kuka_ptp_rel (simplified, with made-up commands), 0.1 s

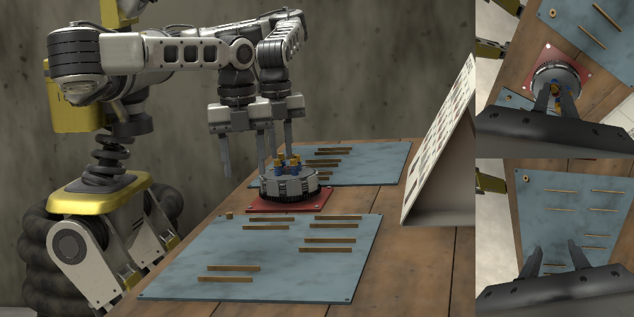R joints 119 63 -117 120 -80 83 126, 371 -261 137, 0 0 -100, 95 30 0, 50. L joints 96 20 -97 109 -87 83 19, 365 22 102, 0 0 -100, 93 36 0, 21. Torso joints 389. Base. Camera 801 -1585 471, -31 93 -22, 95 29 -10

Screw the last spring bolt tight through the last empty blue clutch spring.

L: PTP_REL {A1 0.08, A2 0.03, A3 -0.02, A4 -0.01, A5 0.11, A6 -0.03, A7 12.43}
